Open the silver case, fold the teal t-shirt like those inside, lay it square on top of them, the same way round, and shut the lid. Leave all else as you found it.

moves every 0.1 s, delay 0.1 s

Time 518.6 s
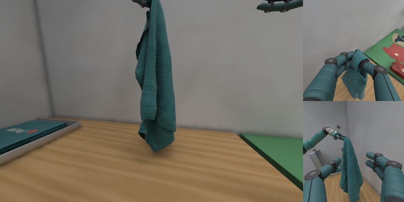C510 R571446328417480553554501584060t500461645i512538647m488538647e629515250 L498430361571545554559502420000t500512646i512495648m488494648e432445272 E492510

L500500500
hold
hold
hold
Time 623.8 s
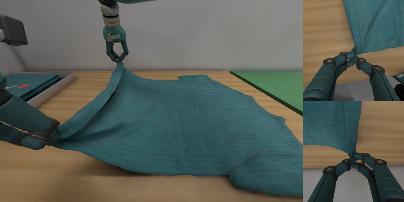C535 R457538388493594532400496492000t500497644i512509645m488499644e526479332 L460538275506597523598499482000t500505645i512495646m488495646e404483208 E454535

R491515501504499499500 L490515499498499497500
R491517501505499499500 L490517500499499497500
R491518501506499498500 L490518500499500497500
R491519502505500498500 L490518500498500497500
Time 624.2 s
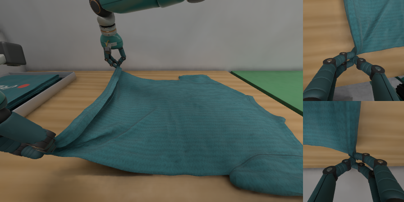C535 R453545389495592540400498491000t500497644i512509645m488499644e521483329 L456545275511597521598493483000t500505645i512495646m488495646e403487204 E454535

R490518502505500499500 L490519500498500497500
R492519501505499500500 L491519500498500496500
R493519501504499500500 L492519499498501496500
R493517501503499500500 L493518500498501496500
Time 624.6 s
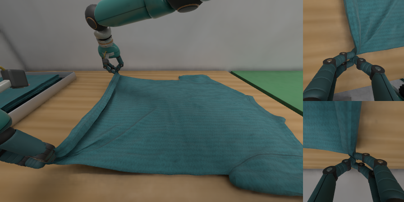C535 R450553389495589545400500490000t500497644i512509645m488499644e515487325 L452553275516597518598487482000t500504645i512495646m488495646e403491201 E454535

R494515501503499500500 L493517500498501496500
R495515501503499500500 L494516500498501496500
R496513501503499500500 L496514500498500497500
R497510501 L497511500499500498500
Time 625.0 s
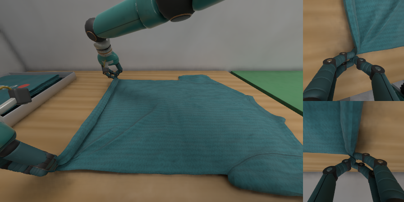C535 R447559390495587549401500489000t500497644i512509645m488499644e511491321 L450560275522597515597481482000t500504645i512495646m488495646e404495200 E454535

R498506500501500500500 L498506500
hold
hold
hold
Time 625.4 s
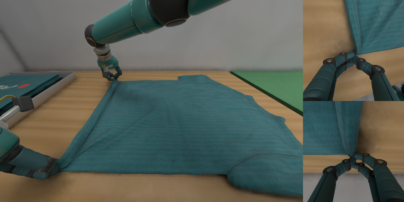C535 R447561390495587550401500489000t500497644i512509645m488499644e509492320 L449562275523596514596480482000t500504645i512495646m488495646e404496200 E454535

L500501500
hold
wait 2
Rt500523485i500481491m500486492 L501500500t500475484i500520489m500518490
Rt500506494i500493496m500501498 Lt500492493i500505495m500505496
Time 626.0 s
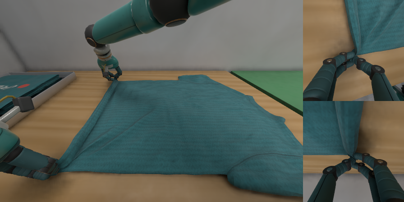C535 R447561390495587550401500489000t500497644i512509645m488499644e509492320 L449562275523596514596480482000t500504645i512495646m488495646e404496200 E454535

Rt500486500i500508500m500518501 Lt500512500i500488500m500488500
Rt500479501i500514501m500518501 Lt500520501i500482501m500483501
Rt500477503i500517503m500520503 Lt500522502i500481502m500481502
Rt500487502i500510502 Lt500512501i500489501m500489501
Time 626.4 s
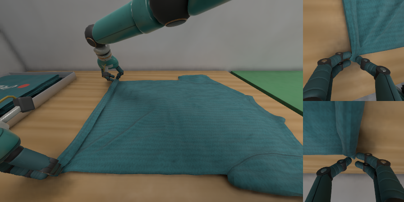C535 R447561390495587550401500489021t500479645i512520646m488516645e509492320 L449562275523596514596480482024t500521645i512480647m488480646e404496200 E454535

Rt500496500 L500500500t500503500i500496500m500496500
Rt500501500i500500499
Ri500499500 Li500501500m500501500
hold
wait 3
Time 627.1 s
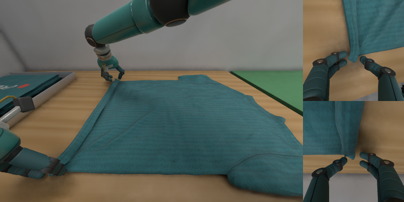C535 R447561390495587550401500489029t500476645i512523647m488523647e509492320 L449562275523596514596480482030t500524645i512477647m488477647e404496200 E454535

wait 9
L500499500
hold
hold
hold
E508500
E531500
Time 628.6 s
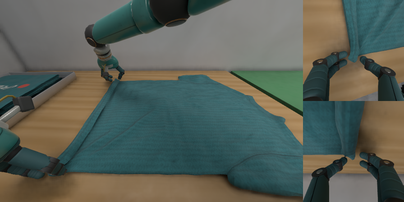C535 R448561390495587550401500490029t500476645i512523647m488523647e510492320 L450562275523596514596480481030t500524645i512477647m488477647e404496200 E455535

E559500
E577500
E573500
E549500
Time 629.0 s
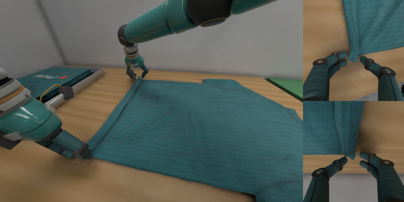C535 R493561399508587549401500516029t500476645i512523647m488523647e534492314 L464562287526596508588480456030t500524645i512477647m488477647e400496227 E470535

hold
hold
hold
hold
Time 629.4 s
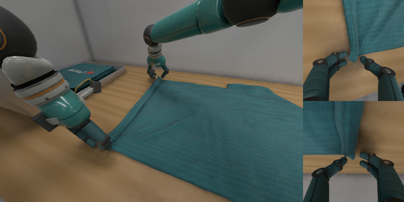C535 R507561399513587549403500525029t500476645i512523647m488523647e541492311 L469562290526596505584480449030t500524645i512477647m488477647e400496236 E475535

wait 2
R502499500500499501500 L501499500500500501500
R503499500501498503500 L502498500501500503500
R504499499501498504500 L503497500502499504500
R504498498501497503500 L503497500503499504500
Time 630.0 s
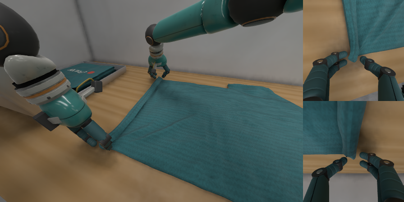C535 R508561399510586549403497523029t500476645i512523647m488523647e548492312 L469561290524597506584483449030t500524645i512477647m488477647e400495237 E475535

R504498497501497503500 L503497500503499505500
R504498496501497504500 L503497500503499505500
R505499495501496505500 L504498501503499505500
R505499494501496505500 L505498501503499506500
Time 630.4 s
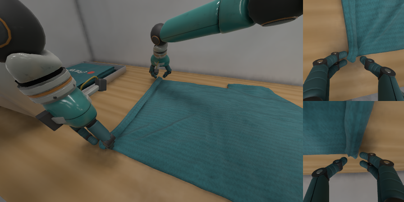C535 R510560397503586551402492519029t500476645i512523647m488523647e559492314 L470560290517598511586491450030t500524645i512477647m488477647e402494239 E475535

R503499493501496505500 L505498501503499507500
R503499492501496505500e523497500 L505498502503499507500
R502500492501496505500e522497500 L506499502504498506500
R502500491501496505500 L507499502504498506500
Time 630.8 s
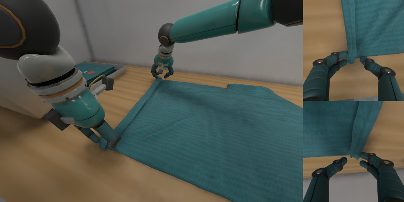C535 R511559394492585553402484512029t500476645i512523647m488523647e569491314 L473559292506598517587503451030t500524645i512477647m488477647e406492243 E475535

R501502490501496505500 L507500502504499507500
R500499490501496505500 L508499504504499507500
R499504485500497503500 L508500504504498507500
R497507483 L508501506504498507500
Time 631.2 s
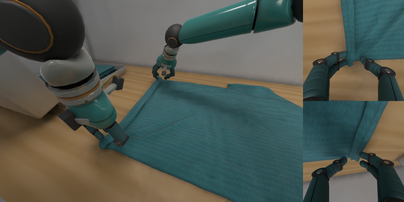C535 R511560389485584553403478507029t500476645i512523647m488523647e577491313 L475559293497598521587513453030t500524645i512477647m488477647e411492248 E475535

R497506486 L510504510503499505500
R496504492 L510508513
R493502499 L506507512
R487502503 L499504509
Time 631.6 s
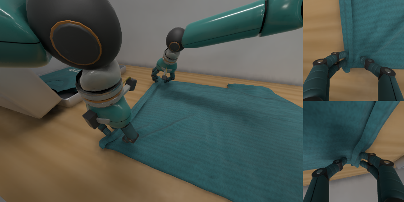C535 R509562384484584553403477507029t500476645i512523647m488523647e577492313 L479562298490596525587520455030t500524645i512477647m488477647e418493251 E475535

R482500506 L490501508
R480500507 L482500508
R480500507 L478500507
R481500507 L477500506
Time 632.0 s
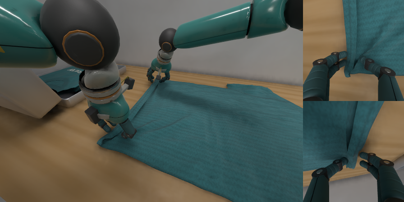C535 R502562387484584552403478507029t500476646i512523647m488523647e568494313 L474562301491596525587520455030t500524645i512477647m488477647e414492250 E475535

R484499506 L480500506
R486500506 L482500506
R487500506 L484500505
R487500505 L485500505
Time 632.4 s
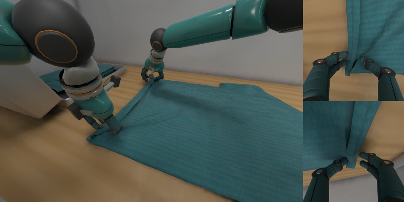C535 R495562389484584552403478507029t500476646i512523647m488523647e560494313 L465562303491596525587520455030t500524645i512477647m488477647e410491247 E475535

R489500504 L486500504
R489500504 L487500504
R491500504 L489500504
R492500504 L490500503
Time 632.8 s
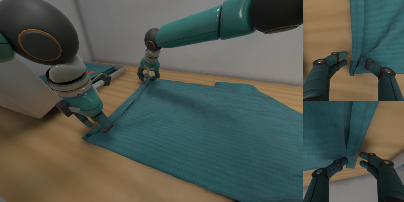C535 R491562391484584552403477507030t500476646i512523647m488523647e554494313 L460562305491596525587520455030t500524645i512477647m488477647e407490245 E475535

L494500501
hold
R500500500
hold
hold
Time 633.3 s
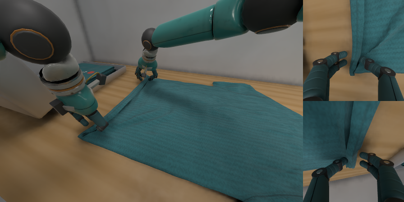C535 R489562392484584553403477507030t500476646i512523647m488523647e552495312 L458562305491596525587520455030t500524645i512477647m488477647e406490245 E475535

R501496500t500509500i500494500m500491500 L501495500t500492500i500509500m500508500
R502491500t500511500m500489500 L502490499t500497499i500503499m500502499
R503487500t500505500i500494500m500495500 L504487499t500487496i500510497m500510497
R504488498t500505500i500494500m500495500 L505489499t500496500i500505500m500505500
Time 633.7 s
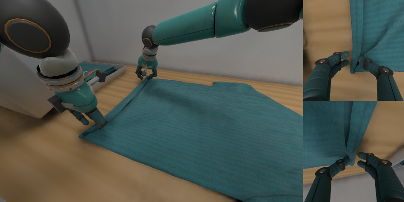C535 R490558392484584553403477507014t500484646i512517647m488515647e554493313 L459558305491596525587520455015t500516643i512484645m488484645e406488245 E475535

R505492497499501501500t500503499i500498499m500498499 L506493499498499500500i500503501m500503501
R508496496498501501500t500511496i500493497m500491497 L508497498497498500500t500500502i500502501m500501501
R511500493496501502500t500504499i500496499m500497499 L512499498496496500500t500499500m500501500
R514501490495502502500t500508497i500492498m500493498 L515500497495496500500t500486494i500511496m500511496
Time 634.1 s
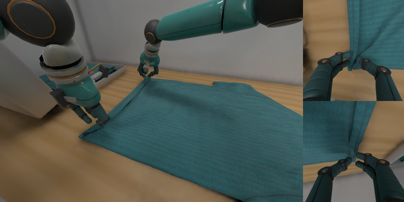C535 R493556390483585550403476508002t500492643i512511645m488509645e559492314 L462557304490597521588518457012t500515645i512487646m488485646e409487248 E475535

R515502487495502502500t500495502i500501501m500503501e521496501 L517502497495496499500t500498500i500501500m500502500
R514502486496502502500t500495502 L516503497495495499500t500495499i500505499m500504499
R512502489496502502500m500504502 L513503497495495499500t500489495i500510496m500509497
R508503492495502502500 L509504498495496500500t500504502i500497501m500498501
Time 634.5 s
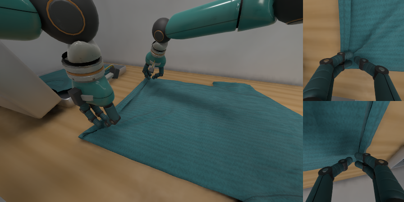C535 R499558384482588544405474514007t500488645i512512646m488512646e568491314 L469558303490599512592514462000t500504641i512495644m488494644e415488251 E475535

R505505496 L505506499496498500500m500496502
R502508499498501501500 L502508500498499500500
R500510500 L500510500
R499510500 L500510500
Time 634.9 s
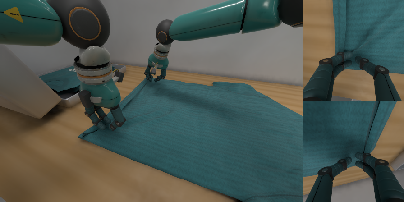C535 R500561383482589542405473516008t500487645i512512646m488512647e568492314 L470561302490599509592513464007t500513645i512489646m488489646e418490252 E475535

R500506500 L500506500
L500502500
R500500500
hold
hold
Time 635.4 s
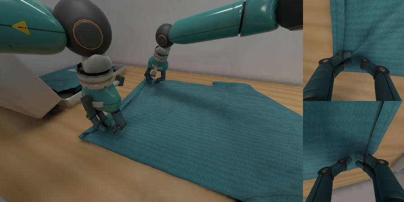C535 R500562383482589542405473516008t500487645i512512646m488512647e568493314 L470562302490599509592513464008t500513645i512488646m488488646e418491252 E475535

R500501500
L500501500
R500502500
L500502500
R500502500
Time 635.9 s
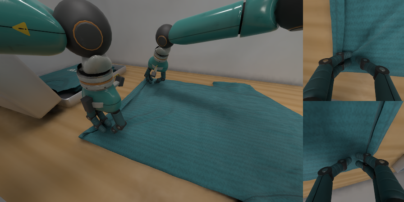C535 R500563383482589542405473516008t500487645i512512646m488512647e568494313 L470563302490599509592513464008t500513645i512488646m488488646e418491252 E475535

L500501500
R500502499 L500501500
hold
L500501500
hold
Rt500498501
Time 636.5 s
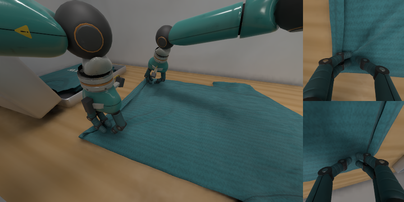C535 R500563383482589543405473516007t500488645i512512646m488512647e568494313 L470563302490599509592513464007t500513645i512488646m488488646e418491252 E475535

hold
Rt500493501i500504501m500504500 Lt500506500i500495500m500495500
Rt500483501i500513501m500513500 Lt500516500i500487500m500487500
Rt500471500i500520501m500521500 Lt500528500i500479501m500479501
Rt500461498i500525500m500526500 Lt500537498i500474500m500474500
R502503500t500459497i500521500m500522500 Lt500537497i500479500m500478500
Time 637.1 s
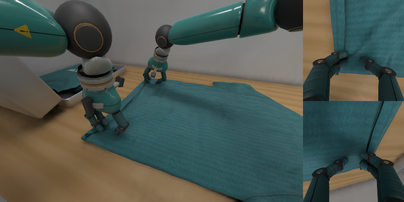C535 R500562383481588543405473515043t500470644i512529647m488530647e568494314 L470563303490599509592513464048t500534644i512470647m488470647e418491252 E475535

R503504500t500464496i500517499 Lt500530497
Rt500472496i500508499
R504505500t500480498i500503500 L500501501t500509499i500497500
R504504500t500486500 L500500501t500502501
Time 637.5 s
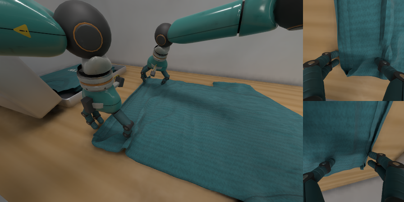C535 R499561383482589543405474515083t500443641i512544647m488544647e567493314 L470563302491599509592512464088t500562642i512457647m488456647e418491252 E475535

R502503501t500492501 L499500501t500497502
R501502501t500496502 L498500501t500493502
R500502502500500501500t500500503 L497500502t500490502
R499501502t500503503 L496500503t500487502
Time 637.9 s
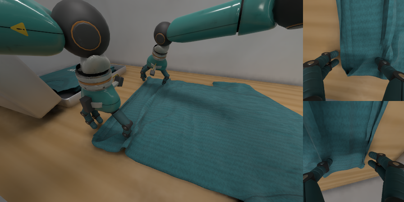C535 R499560384483589542405474515087t500440643i512544647m488544647e566493314 L469563303491599509592512463085t500558643i512456647m488456647e417491252 E475535

R499501502t500507503 L496500503t500487502
R498501503t500510502 L495500502t500489502
R496501503t500512502 L495501502t500491501
R496501502t500512501 L496501502t500493501
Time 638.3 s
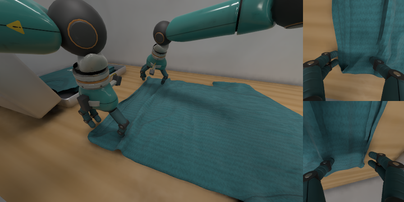C535 R498560384483589542405474515080t500447646i512544647m488544647e565492314 L468562303491599509592512463072t500546646i512456647m488456647e416491252 E475535

R496500502t500510500 L496501502
R497500502t500508500 L496501502
R497500501t500503499 L495501501
R497501501t500499500 L495501501t500499500
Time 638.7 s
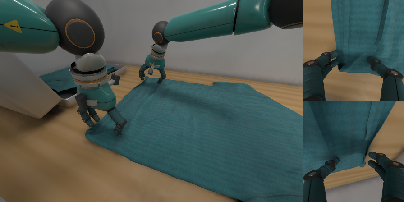C535 R497560385482589542405473515070t500457646i512544647m488544647e564493314 L466562304490599509592512463069t500542646i512456647m488456647e416490251 E475535

R496501501 L496501501t500501500
R497501501t500498500 L497501501
R497501501 L497501501t500502499
R497501501 L497501501
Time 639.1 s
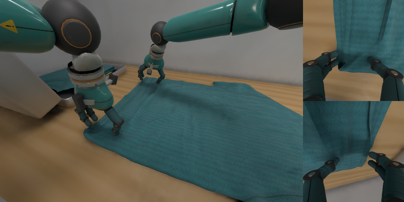C535 R495560385482589542405473515072t500455646i512544647m488544647e563493314 L465562304490599509592513464070t500543646i512456647m488456647e415490251 E475535

R497502501 L497502502t500502499
R498502501 L497501502
R497502501 L497501501t500501500
R497502501 L497501501
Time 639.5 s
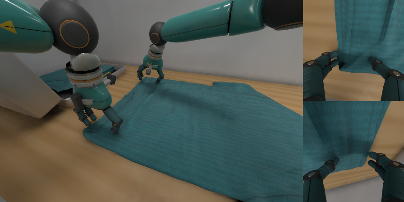C535 R494561386482589543405473515072t500454646i512544647m488544647e561493314 L464562305490599509592513464072t500545645i512456647m488456647e415490251 E475535

R497502501 L496501501
R497502502 L496501501
hold
Lt500499501
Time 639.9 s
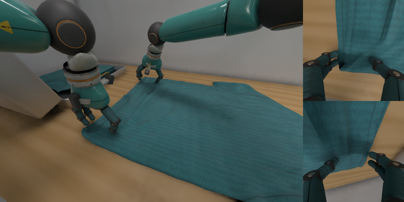C535 R493561386482589542405473515073t500454646i512544647m488544647e559493314 L463562305490599509592512463073t500546645i512456647m488456647e414490250 E475535

Rt500502500
Rt500502499
R499501500
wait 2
Lt500498500
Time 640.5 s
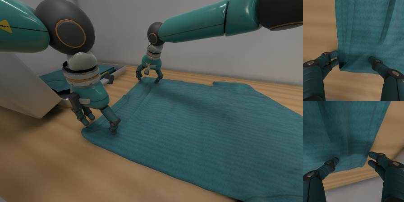C535 R493561386482589542405473515071t500456645i512544647m488544647e559493314 L463562305490599509592512463073t500546646i512456647m488456647e414490250 E475535

R500502500 L500500500500500500500t500495500i500505500m500505500
Rt500500501 L500498500t500488500i500512500m500512500
L501495501t500488500i500512500m500512500
Rt500499501 L502492502t500488500i500512500m500512500
L503492502t500488500i500512500m500512500
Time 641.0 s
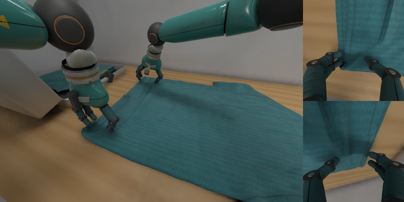C535 R493561386482589543405473515071t500456646i512544647m488544647e559493314 L463560305491599509592512463045t500532646i512469647m488469647e414489250 E475535

L503494503t500487500i500512500m500512500
Rt500499500 L504496504500499500500t500487500i500512500m500512500
L505498505499499499500t500487500i500512500m500512500
L506500507499499498500t500495498i500504499m500504499
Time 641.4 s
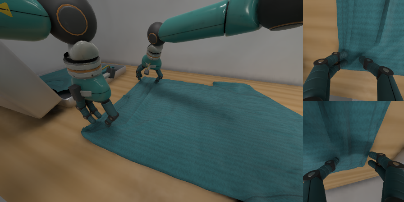C535 R493561386482589543405473515071t500456645i512544647m488544647e559493314 L464558307491599508593511464019t500518646i512482647m488482647e416488252 E475535

Rt500498500 L508501509499499498500t500485494i500512496m500512496
L509501510499498498500t500497499i500502499m500502499
L510501511499498498500t500488496i500509497m500509497
L510501511499499498500t500504503i500499502m500499502
